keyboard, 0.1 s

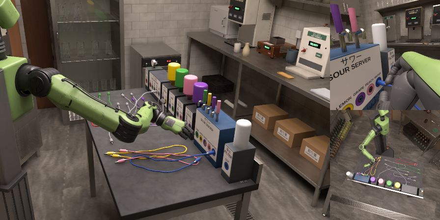R 141 719 1275, 68 70 20, 53 -29 -80, 7, tips 18 31 106, 18 63 108, 6 43 74, -10 40 66. Base. Camera 845, 2 42 91, 100 -4 0

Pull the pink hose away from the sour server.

> f2 s2 i1 e2 j1
